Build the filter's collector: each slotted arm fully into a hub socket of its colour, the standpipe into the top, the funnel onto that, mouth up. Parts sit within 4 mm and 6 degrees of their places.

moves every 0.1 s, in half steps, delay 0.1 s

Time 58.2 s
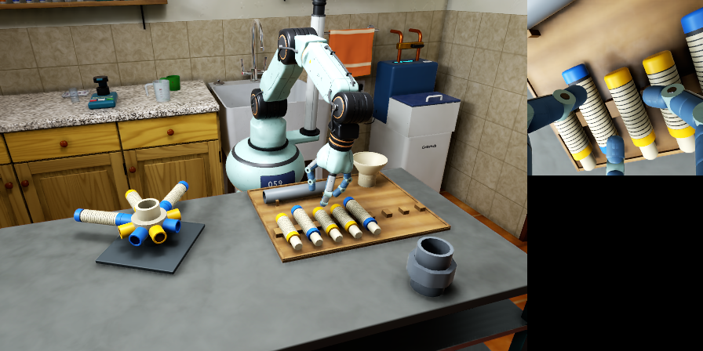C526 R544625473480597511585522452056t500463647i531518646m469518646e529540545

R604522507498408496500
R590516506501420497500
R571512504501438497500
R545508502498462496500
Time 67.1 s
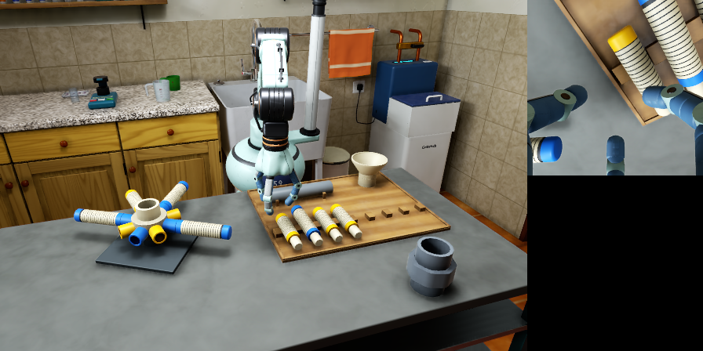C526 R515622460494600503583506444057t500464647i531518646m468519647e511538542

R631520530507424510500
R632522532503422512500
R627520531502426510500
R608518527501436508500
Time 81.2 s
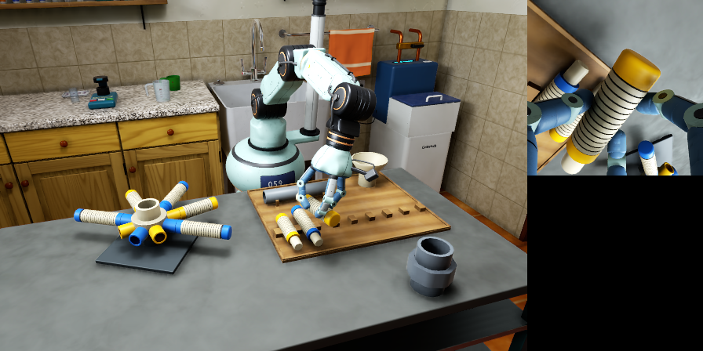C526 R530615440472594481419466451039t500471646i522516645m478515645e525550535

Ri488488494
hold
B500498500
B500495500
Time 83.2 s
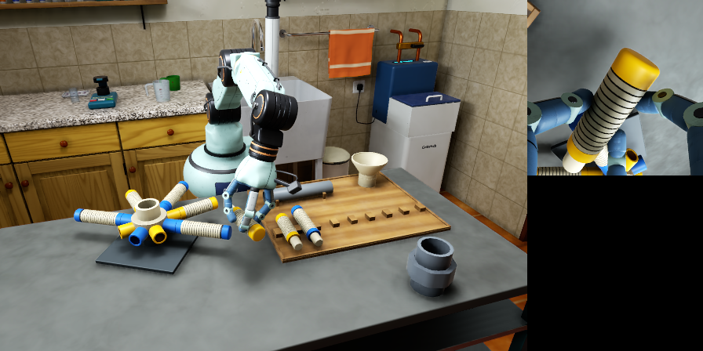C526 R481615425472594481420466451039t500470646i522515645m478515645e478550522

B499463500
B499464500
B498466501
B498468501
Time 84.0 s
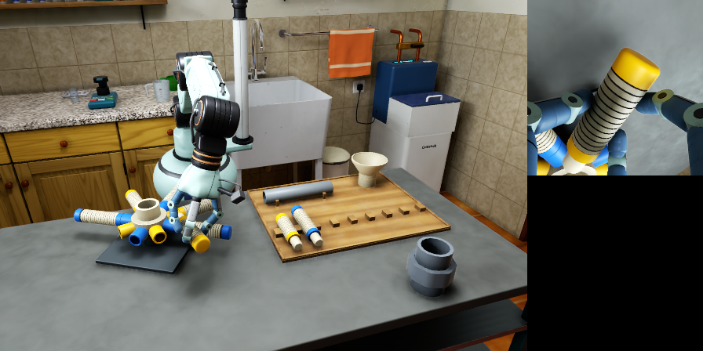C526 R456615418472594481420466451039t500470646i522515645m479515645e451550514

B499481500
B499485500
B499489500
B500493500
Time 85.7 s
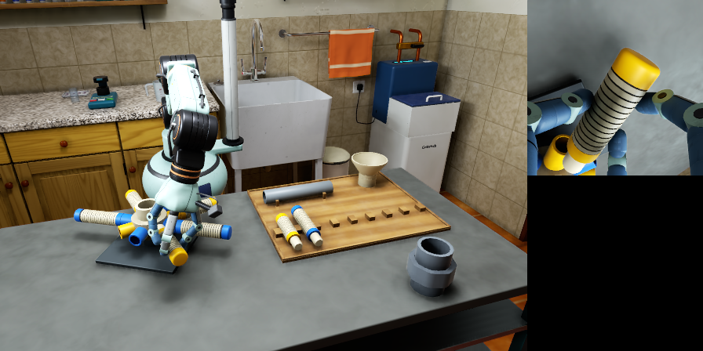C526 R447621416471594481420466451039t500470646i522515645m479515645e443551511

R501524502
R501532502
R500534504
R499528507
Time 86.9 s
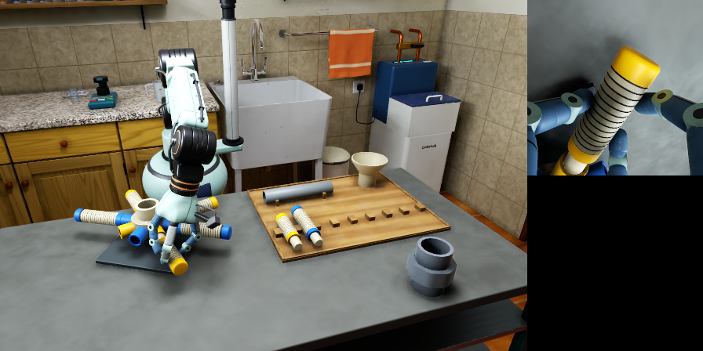C526 R445630421471594481419466452037t500470646i521514645m481516644e441545515

R479500531
R483498525
R487498519
R490500513
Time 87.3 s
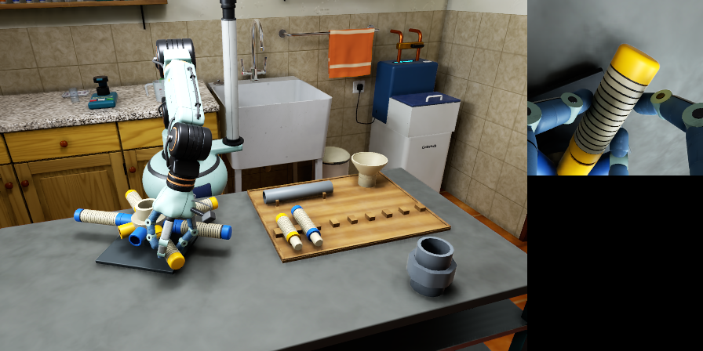C526 R442630426471594481419466452037t500470646i521514645m481515644e440541517

Rm506489496
hold
hold
R496500506t500508498i494496498m503495499
R500500500500500500500t500501500i499500500m501500500
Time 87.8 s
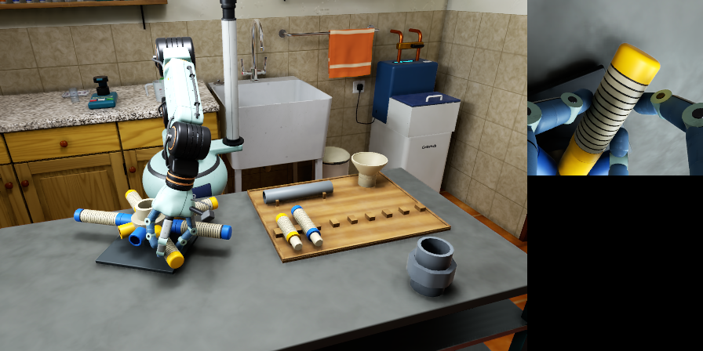C526 R442630426471594481419466453038t500470647i521514645m481516645e440541517

Rt500498500i502501500m498501500
R499498503t500496500i504502500m497502500
R504488505t500494499i507503500m492503500
R511470506t500495500i508503501m489502502
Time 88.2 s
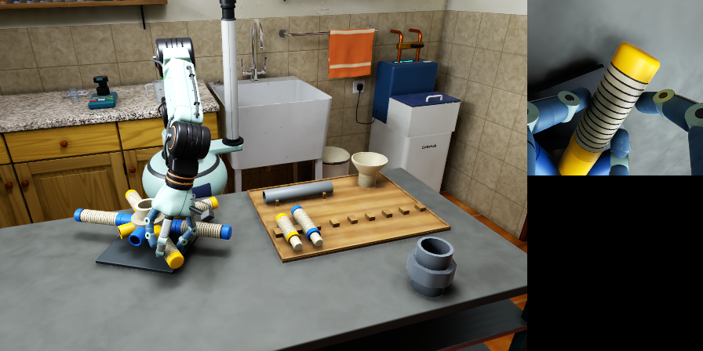C526 R442629426471594481419466453045t500466647i524516645m478518645e440541518

R514444507500496500500t500498500
R519428509501488497500i504501501m495500501
R536446517505470496500
R554472522508450492500m499500500
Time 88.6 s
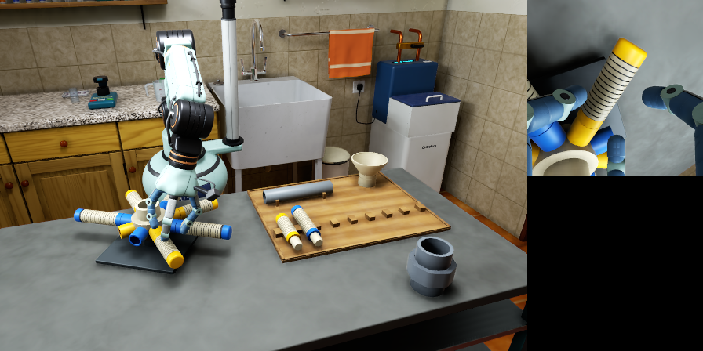C526 R447616429475595479424467443056t500463647i531518646m470519646e440535523

R572492530511430491500
R583498534514418492500
R589504538516414493500
R592506536517412495500
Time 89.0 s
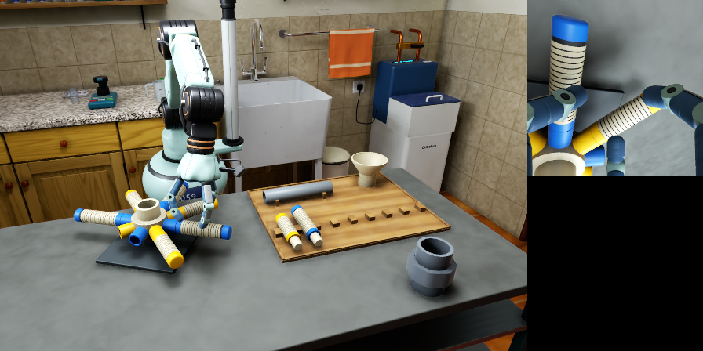C526 R468616437495598480476480405056t500463647i531518646m469519646e442531528

R590512535518412496500
R592518536519410498500
R594520535519412503500
R594522535516412506500
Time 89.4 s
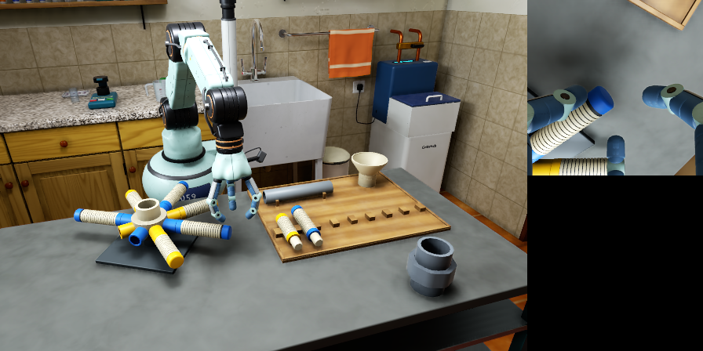C526 R486619445503600492534491406056t500463647i531518646m469519646e449535526

R594522535515412509500
R592520536513412510500
R594520535512410512500
R594520535508414514500
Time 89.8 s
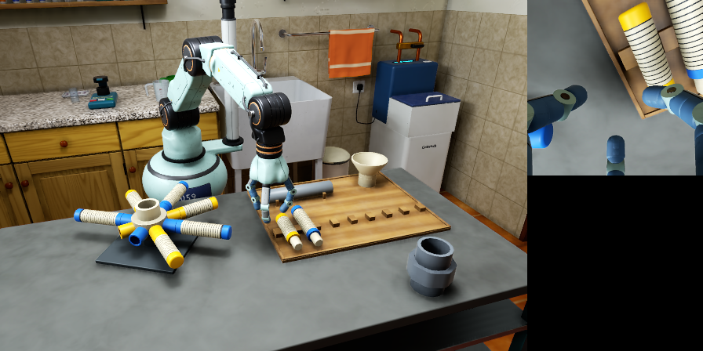C526 R509624454495600502589506455056t500463647i531518646m469519646e462545524

R595522537506412515500
R593522538505414515500
R580520533500426515500
R564518526499440512500
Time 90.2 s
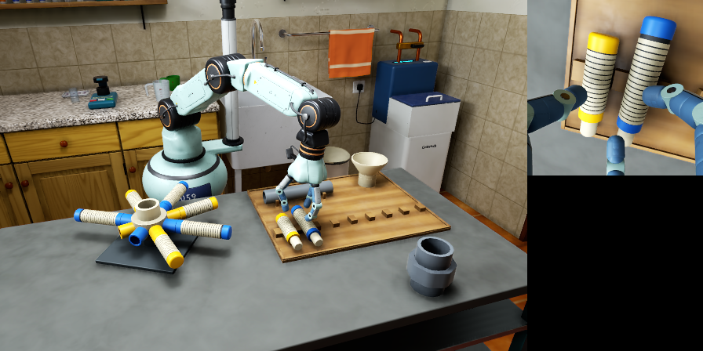C526 R526628461483599498598517508056t500463647i531518646m469519646e477557526

R540512515498464505500
R518506507499482503500
R505500502
hold
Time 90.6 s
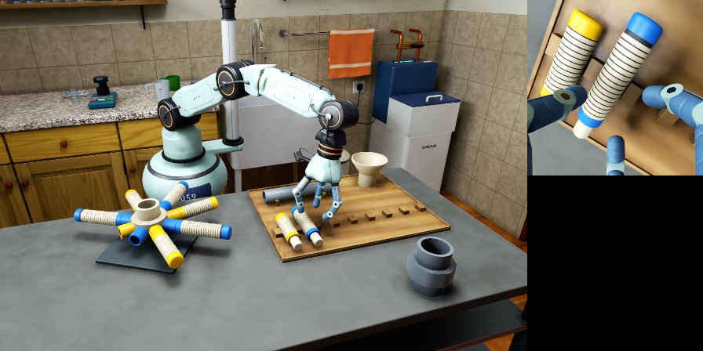C526 R531629464481598494594520526056t500463647i531518646m469519646e481559528

hold
R498512501
R496524500
R495532498
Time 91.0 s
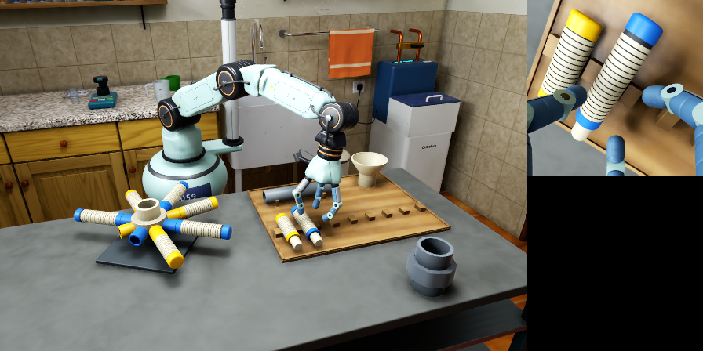C526 R531632464481598494594520526056t500463647i531518646m469519646e481559527

R493534499
R493532499
R493528499
R496520500
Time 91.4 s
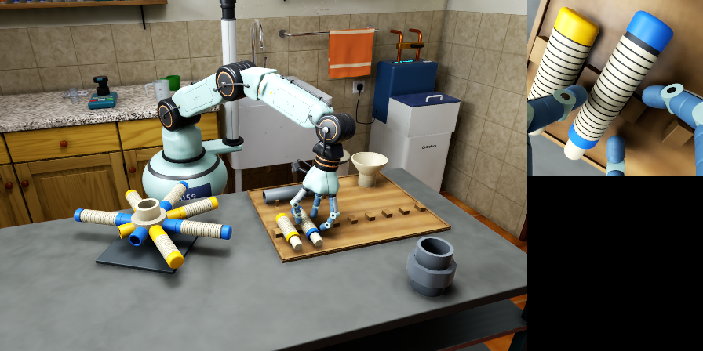C526 R530639463481598494594520526056t500463647i531518646m469519646e481560527

R497512499
hold
hold
hold
R500500500501500502500t500512500i490494500m509494500
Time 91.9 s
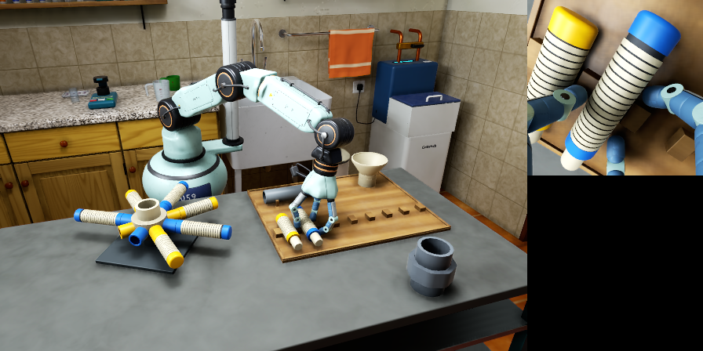C526 R529640463481598494594520526056t500464647i531518646m469519646e481560527

R500502500500500504500
R500504500498500505500t500512500i490494500m510494500
R500504500498500505500t500503499i498498499m502498499
R500504500500500504500t500507496i492494496m508494496
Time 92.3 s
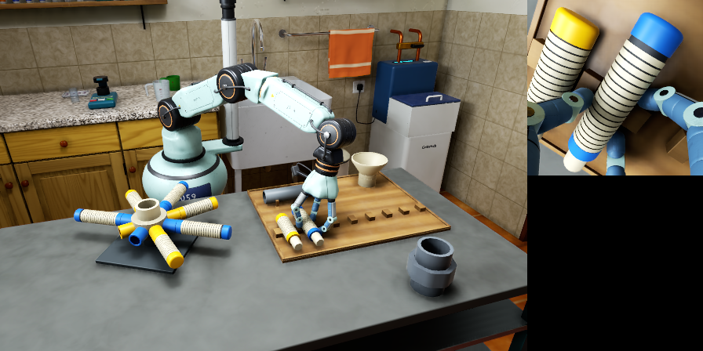C526 R529640463477597493594524526045t500470648i526516647m474516647e482562527

R500504500500500504500t500512494i486490493m514490493
R500496500t500514494i485490493m515490493
R499484498t500515495i485489493m515490494
R494462496500506500500
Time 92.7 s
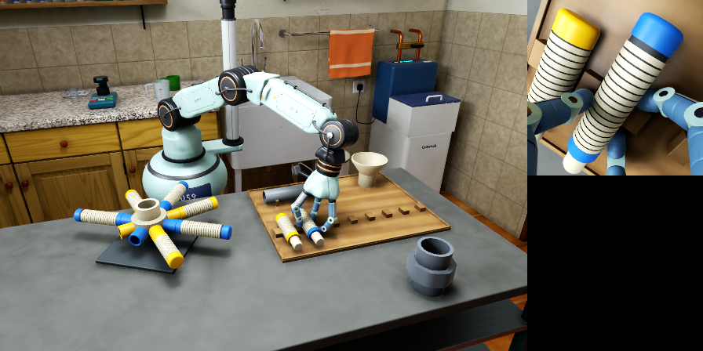C526 R529639463476597493593525526041t500471646i524515646m477515646e483563527

R484444494500514500500i485490493m514490494
R462436484498534501500
R437436471499556503500
R414438459502578504500
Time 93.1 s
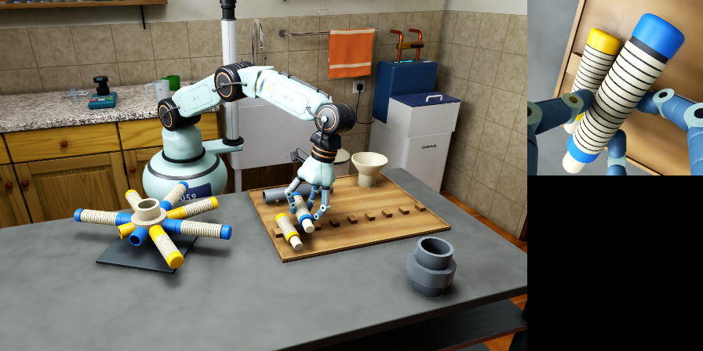C526 R519624459474597501596526494040t500471646i523515645m478515645e478560524

R397438454502592504500
R385440461501598502500
R378444471503600501500
R381460472503600503500
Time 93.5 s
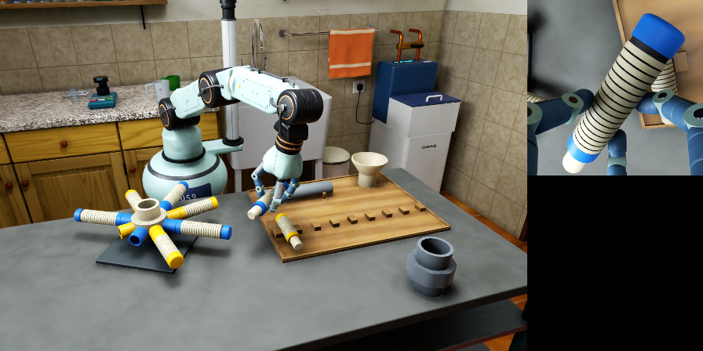C526 R497613451480596518573527437039t500471646i522515645m478515645e465561514

R382480465503602503500
R386494460503600501500
R388498460503598501500
R390500459503600501500
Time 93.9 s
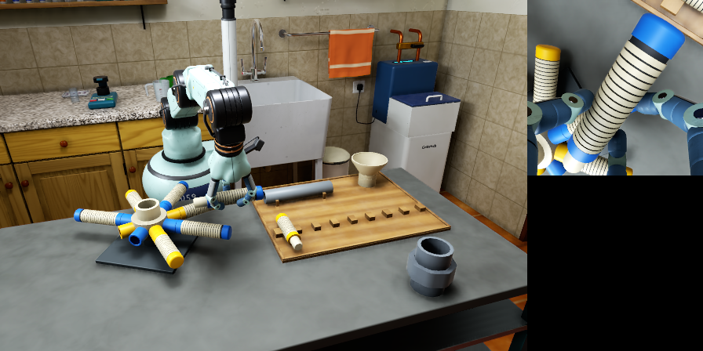C526 R472610443498596530508530405039t500471646i522515645m478515645e447560507

R391502456503600501500
R392500453503598501500
R391500452502600499500
R392500449500600500500
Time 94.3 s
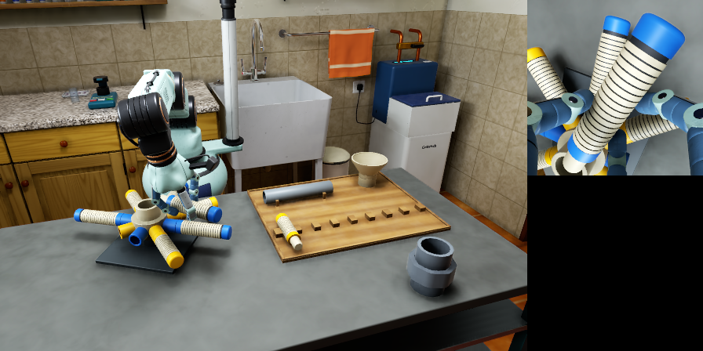C526 R446610431523595523434532432039t500471646i522515645m478515645e429561503

R392500447500600500500
R393502445499600498500
R394508444499598498500
R406532450499584498500
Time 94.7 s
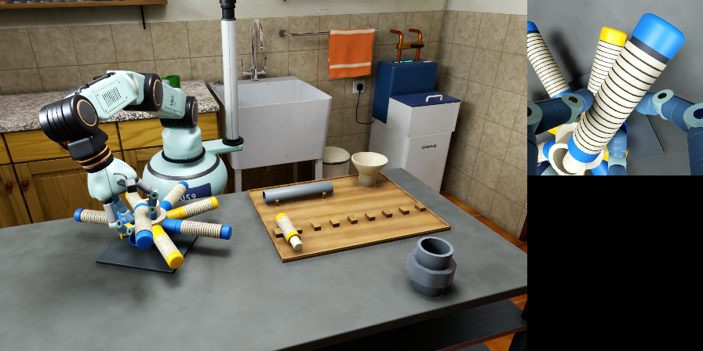C526 R423612418534594501406534496039t500471646i522515645m478515645e414561503

R426556456499566498500
R454556470498544501500
R479540487499520503500
R495520498499508503500
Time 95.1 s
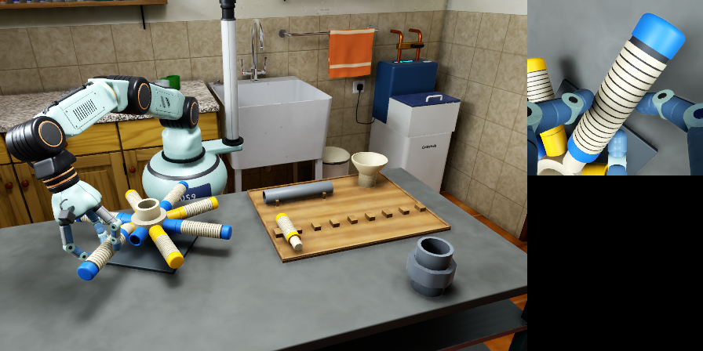C526 R414621412533594492409534521039t500471646i522515645m478515645e408562503

hold
R502500499
hold
R500502500
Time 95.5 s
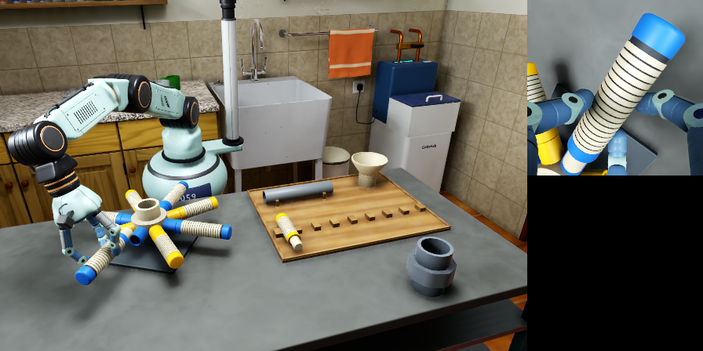C526 R414622412533594491409534522039t500471646i522515645m478515645e408562503

R502510499
R502520499499498498500
R504528498
R503532501
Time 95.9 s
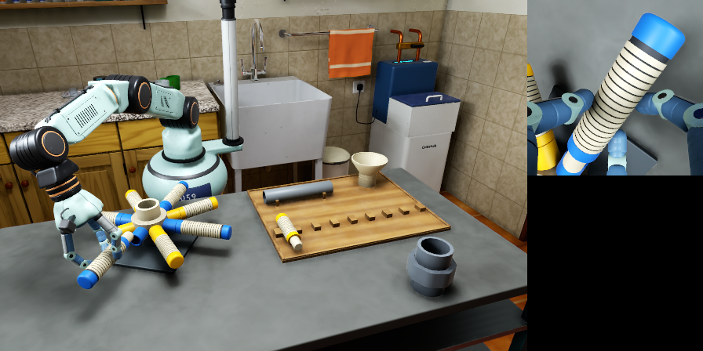C526 R414627412533594491409534521039t500471646i522515645m478515645e408563503

R504528505
R506518508
R504510509
R503504512
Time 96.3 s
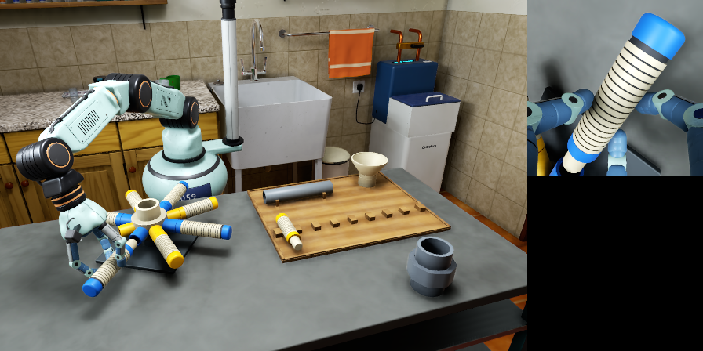C526 R415631413533594491409534521039t500471646i522515645m478515645e409561504

R504500514
R505498517
R507500525
R507500532
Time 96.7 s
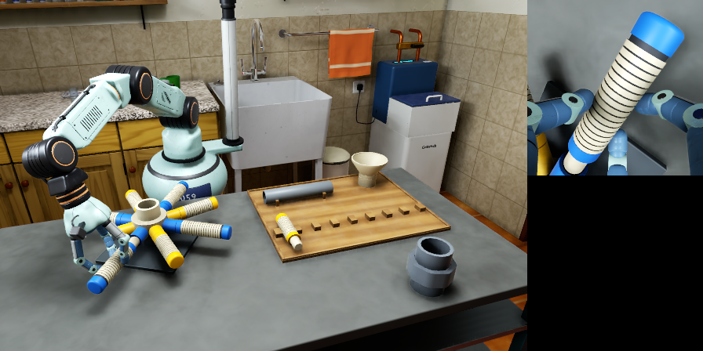C526 R416631417533594491409535521038t500471646i521515645m480516645e410554507

R509500535
R507500536i489491495m508490495
R507500530
R503500523
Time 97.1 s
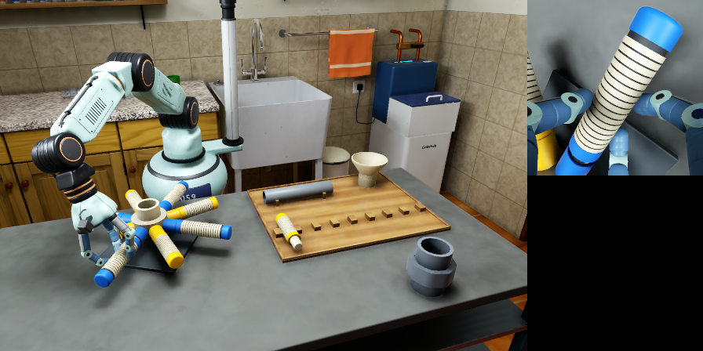C526 R417631423533594490409535522037t500470647i520514645m481515645e411548511

R502500514
Rm507489496
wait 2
R500502504500498500500t500508498i495496498m504494498
R500502500t500501500i499500500m501500500
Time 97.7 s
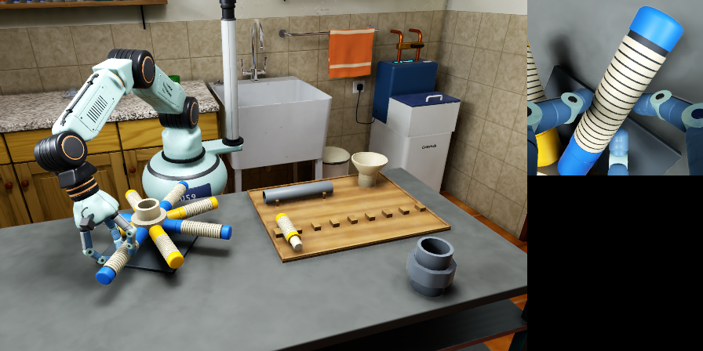C526 R417631423533594490409535522037t500470647i520514645m481515645e411547511

Rt500498500i502501500m499501500
R498500501t500496500i504502500m497502500
R495488502t500494499i508503500m492503500
R493470503t500494499i509503501m490502501
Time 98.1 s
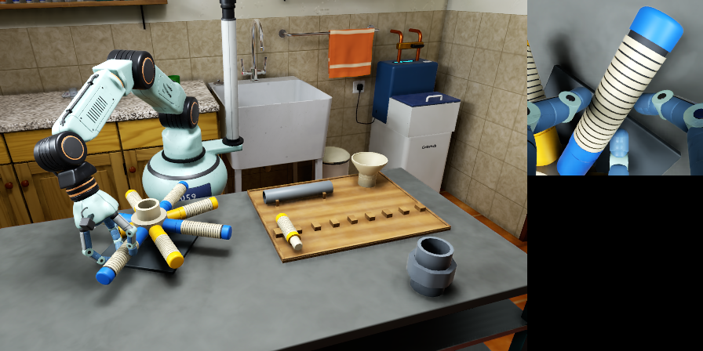C526 R417631423533594491409535521043t500466647i523516645m479517645e411547511

R495442504500496500500t500498499
R504426505500486500500i504501501m495500501
R529444511500466500500
R556472517501442502500t500501501i501500501
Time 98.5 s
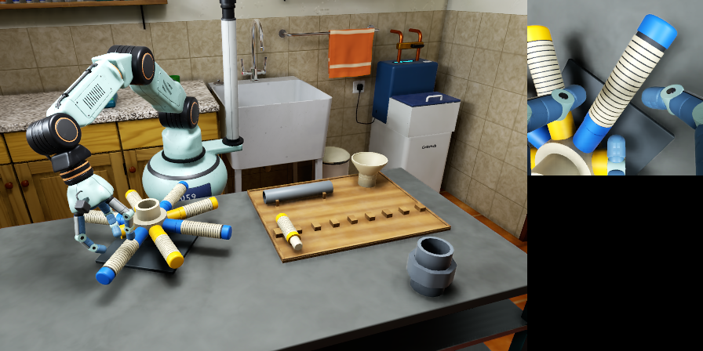C526 R417618424534594493407535514056t500463646i530518646m470518646e412545513

R578492523502422504500
R593500527500408504500
R598500529499402503500m499500500
R603500531499398503500
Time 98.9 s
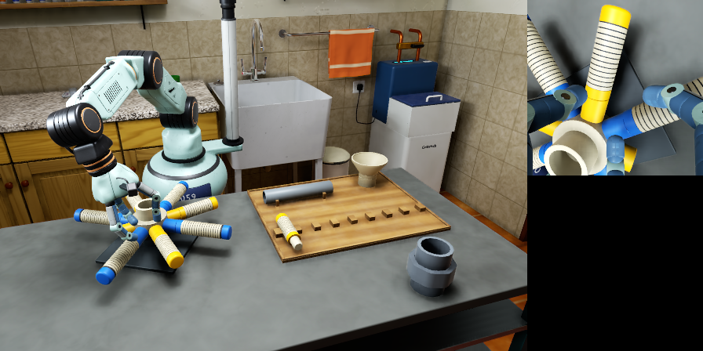C526 R435616430529595513416531457056t500464647i531518647m469518646e422550509

R601500530499400503500
R604500533499398503500
R601500532498402501500
R602500534496400500500
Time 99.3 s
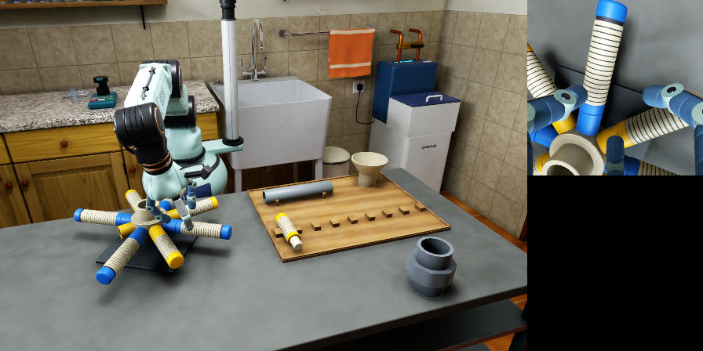C526 R460616439508596528478529407056t500464647i531518647m469518646e438555507

R600500535496400500500
R603500536497400499500
R602502534497400499500
R600506535497398497500
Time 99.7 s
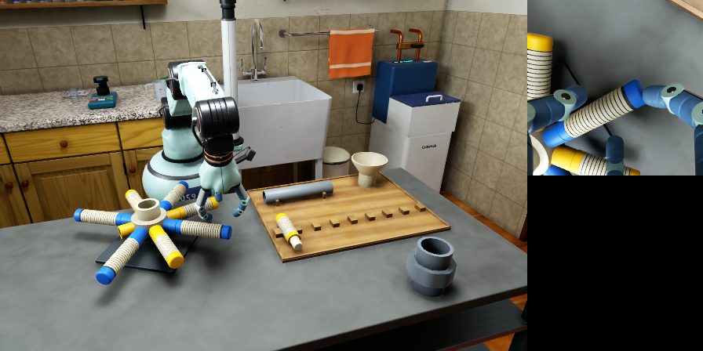C526 R481616447488597522548526416056t500464647i531518647m469518646e454555512

R601516536497398497500
R599526535497400497500
R599534535498400495500
R596538534499404494500
